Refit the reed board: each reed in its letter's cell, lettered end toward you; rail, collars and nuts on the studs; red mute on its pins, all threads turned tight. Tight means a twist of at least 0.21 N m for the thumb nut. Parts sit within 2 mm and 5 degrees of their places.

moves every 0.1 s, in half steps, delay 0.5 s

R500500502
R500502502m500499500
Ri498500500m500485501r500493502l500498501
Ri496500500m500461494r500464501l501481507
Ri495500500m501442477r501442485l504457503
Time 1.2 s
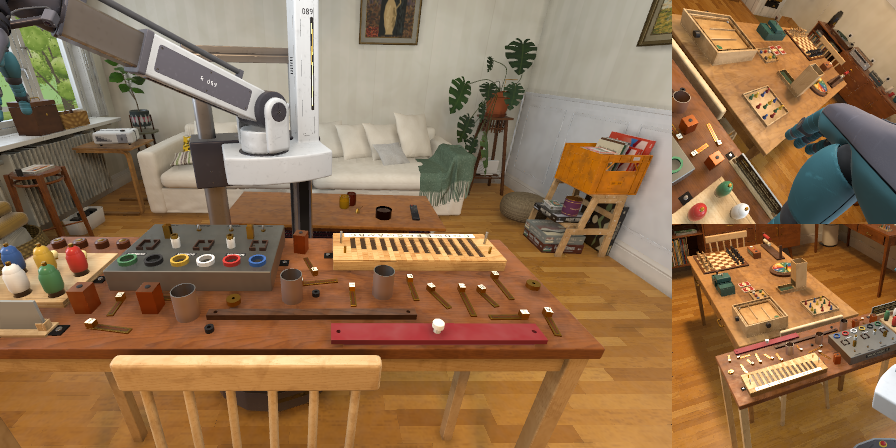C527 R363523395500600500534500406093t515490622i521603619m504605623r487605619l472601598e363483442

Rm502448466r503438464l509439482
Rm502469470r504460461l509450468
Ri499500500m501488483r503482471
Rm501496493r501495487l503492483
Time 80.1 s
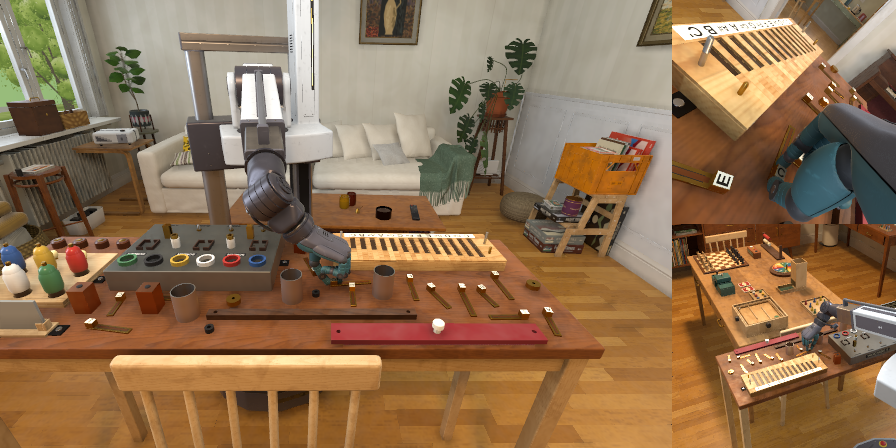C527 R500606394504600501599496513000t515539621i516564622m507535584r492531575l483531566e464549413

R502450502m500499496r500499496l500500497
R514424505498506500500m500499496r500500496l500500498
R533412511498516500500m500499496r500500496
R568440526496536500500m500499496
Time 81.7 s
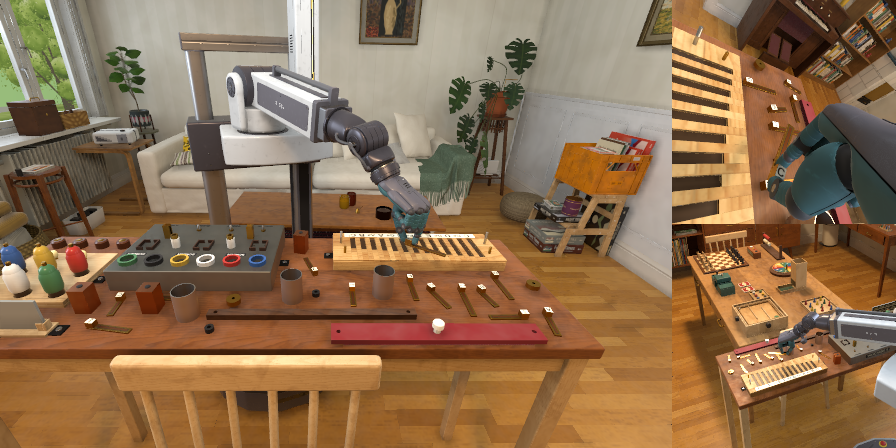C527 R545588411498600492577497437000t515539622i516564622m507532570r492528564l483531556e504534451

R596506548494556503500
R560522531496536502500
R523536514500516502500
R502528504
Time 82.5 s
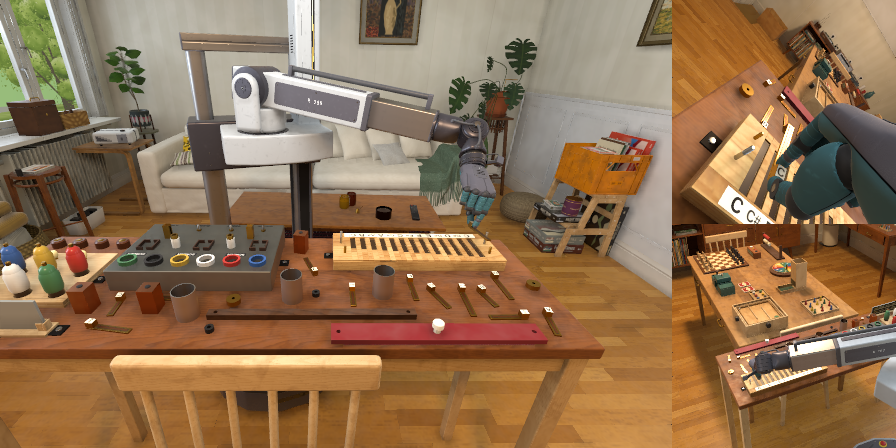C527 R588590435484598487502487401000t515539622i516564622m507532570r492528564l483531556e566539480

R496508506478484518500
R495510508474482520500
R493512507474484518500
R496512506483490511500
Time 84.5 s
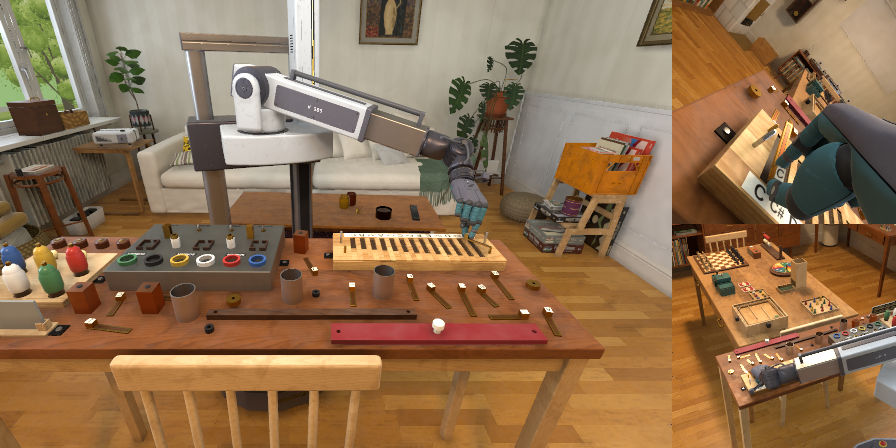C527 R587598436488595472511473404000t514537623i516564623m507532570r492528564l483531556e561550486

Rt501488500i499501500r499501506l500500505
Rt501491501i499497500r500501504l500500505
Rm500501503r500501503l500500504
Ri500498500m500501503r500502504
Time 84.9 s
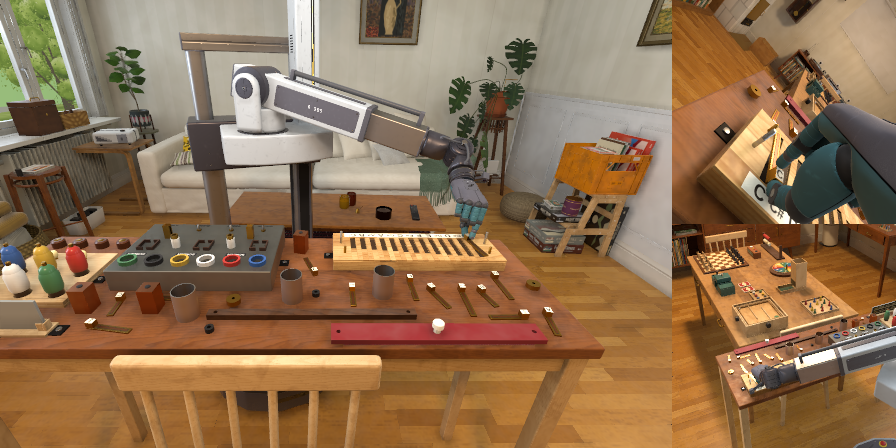C527 R587598436488595472511473404000t514534622i516566623m507532570r493528565l483531557e561550486

Rt501494502r499501502
Rm499501504r499501502l500501502
Rt501495503
R498500502l500501502
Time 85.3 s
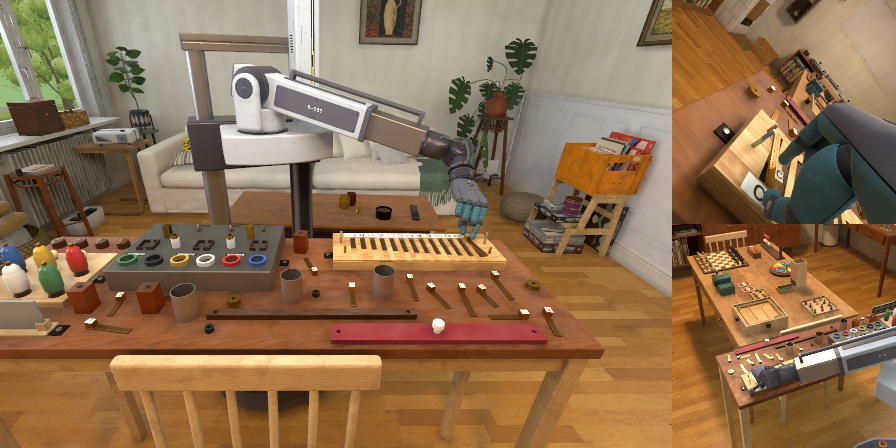C527 R587598436488595472511473404013t515525620i515571623m507535582r492529573l482531565e561550486

R498484502l500501502
R498466500502498498500t501495502
R494458496517492491500t500502500
R491464493533488485500t500505499
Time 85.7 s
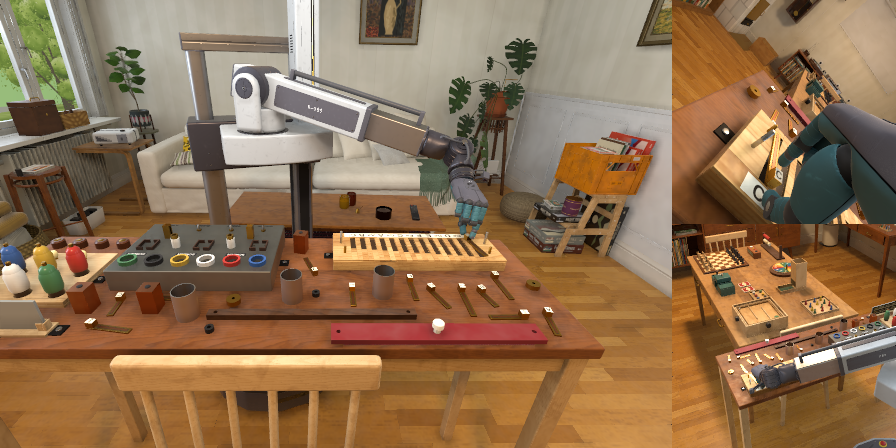C527 R587598436488595472511473404013t515525621i515569623m506536586r491531577l482531569e561550486

R491478493536488483500
R495492494527492486500t499503499
R496498498515496491500
R498500500504498496500
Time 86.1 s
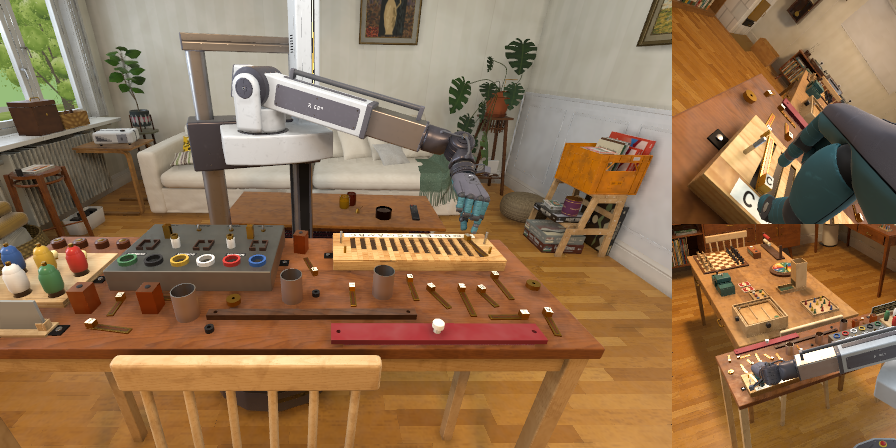C527 R587593436489596474512475404018t516520624i515569623m506536587r491531578l482532570e561547486

R498500502
hold
R498504502
R498520500
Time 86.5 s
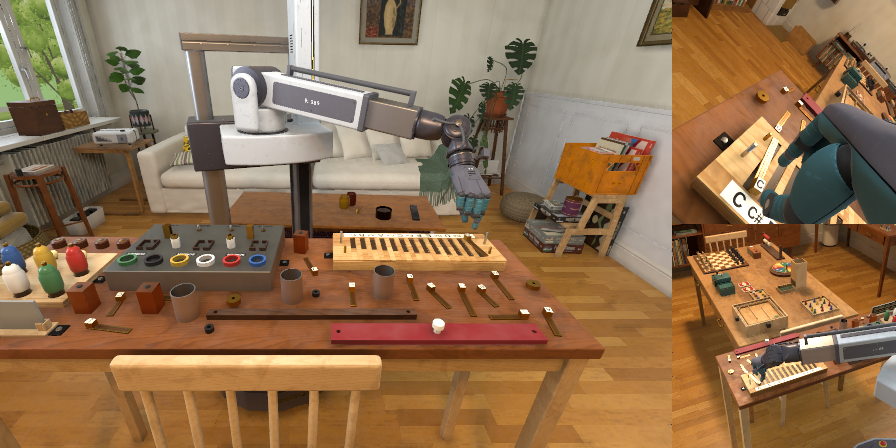C527 R586589435500600496518496402013t515525622i515569623m506536587r491531578l482532570e553536477

R500538500
R500542500
R498538502
R498520502
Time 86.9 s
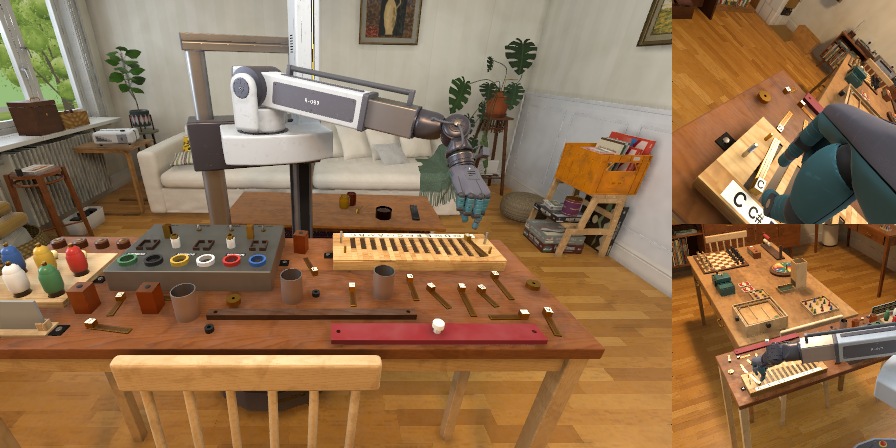C527 R586589435501600497518497402012t515526622i515569623m506536587r491531578l482532570e552536476

hold
R498500502
Rt500504500i500495500
Rt500505500i501493499
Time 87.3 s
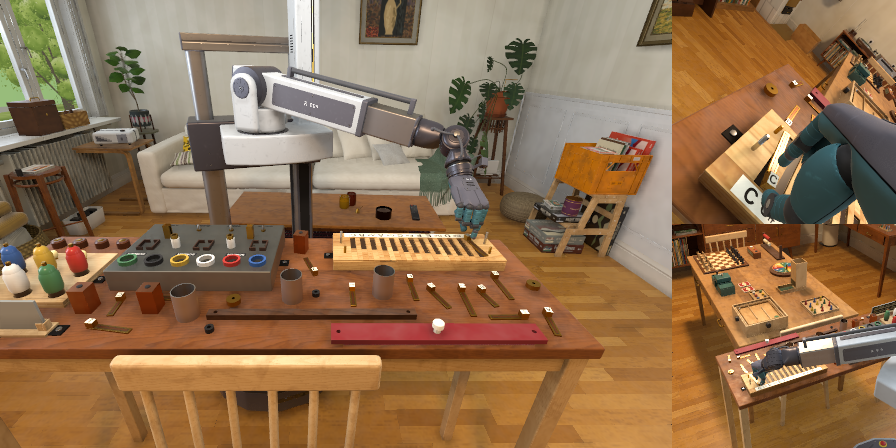C527 R586596435501600497518496402012t515526622i515569623m506536587r491531578l482532570e552541475

Rt500505500
Rt500505500
Rt500505500i500501500
Rt500505500
Rt500505500
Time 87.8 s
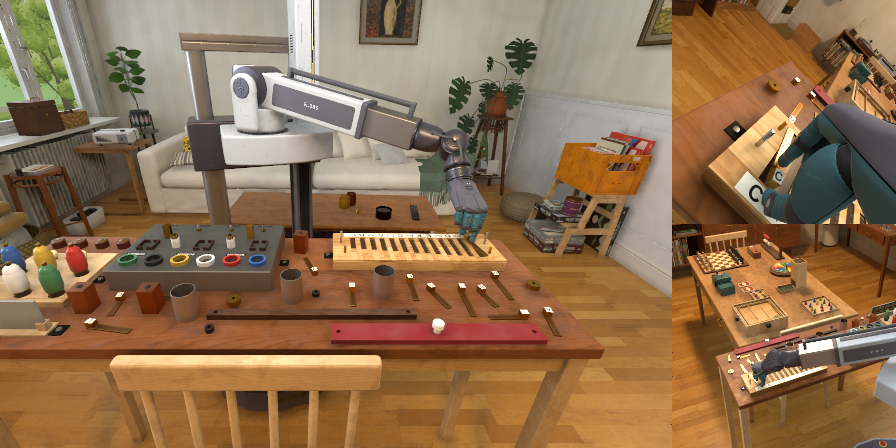C527 R586598435501600497518497402009t515527622i515567623m506536587r491531578l482532570e552543475

Rt500505500i500502501
Rt500500499
Rt501503498m500500499
Rt501509496i501494499m501499496r500499496l501500498
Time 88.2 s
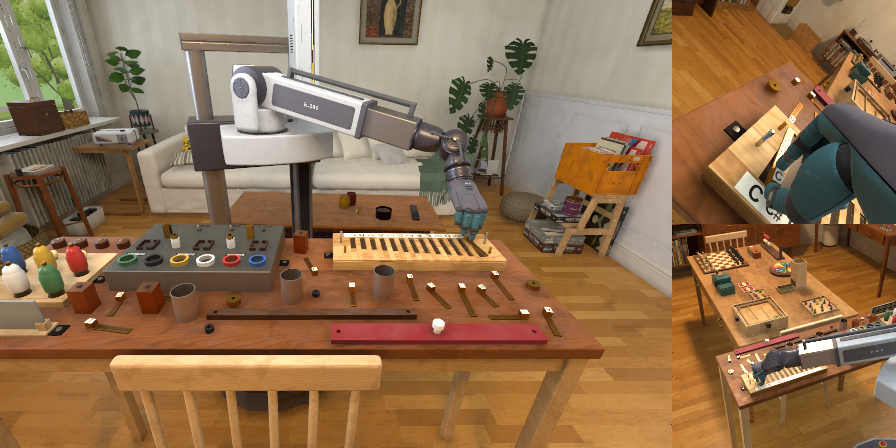C527 R586598435501600497518497402001t515533622i516563622m506536587r491531578l482532570e552543475

Rt502516494i502486497m501498496l502499496
Rm501498496
Ri501486497m500498496r501499496l502500496
Rm500498496r501499496l501499496
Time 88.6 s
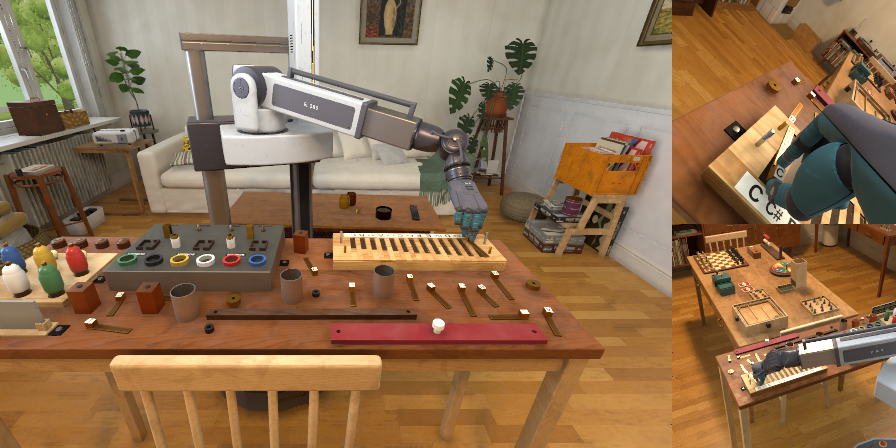C527 R586598435501600497518497402000t515536622i516566623m506536587r491531578l482532570e552543475

Rt501513495m500498496r500499496
Rt501514495i502488497m500499496r500499496l501499496
R498490502m500499496r500499496l501500496
R498474502m500499496r500499496
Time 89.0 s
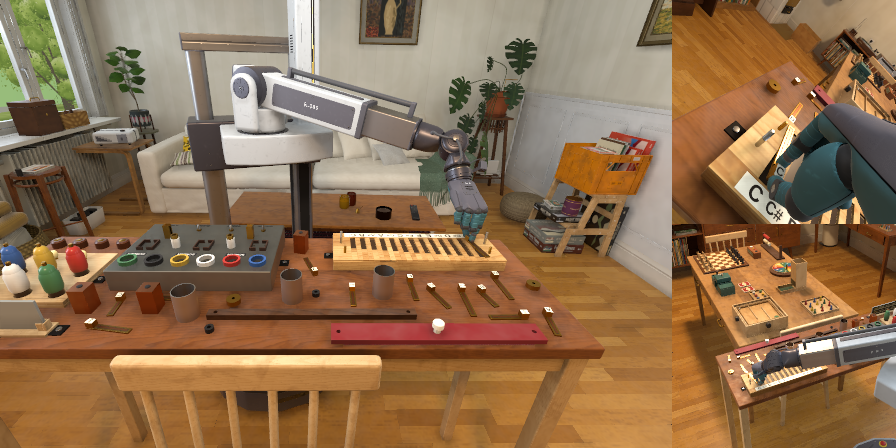C527 R586598435501600497518496402000t516539621i516564623m507535583r491531575l483531566e552543475

R502470502497508510500i502486497m500499496r500499496l500500498
R510482505494520524500m500499496r500499496l500500498
R516494505494526528500t501512495m500499496r500500496
R514500505496522524500m500499496l500501499
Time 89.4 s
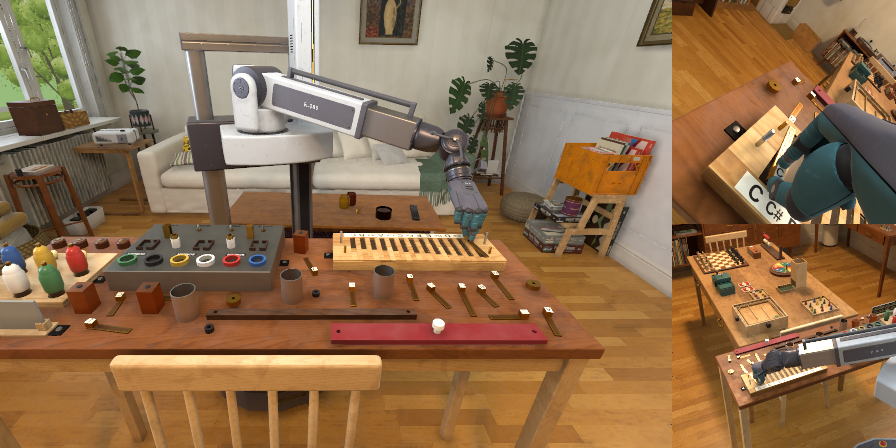C527 R586598435501600497518497402000t515539621i515564622m507533579r492529571l484530562e552543475

R506500504497514516500
R502498504497506508500t502514494i502488497m500500497r500500497
hold
hold
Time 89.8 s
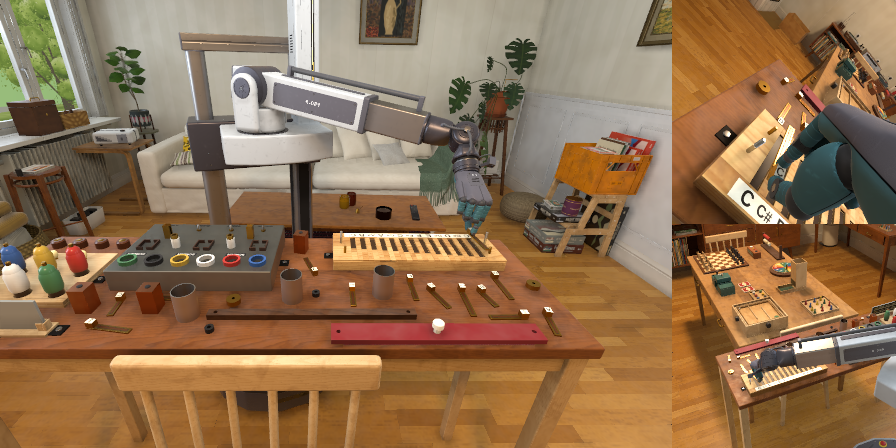C527 R587593435490599495510495401000t515539621i516564622m507533575r492528567l483530558e559540476

hold
R498516500500506498500
R496530500500510496500
R498526500
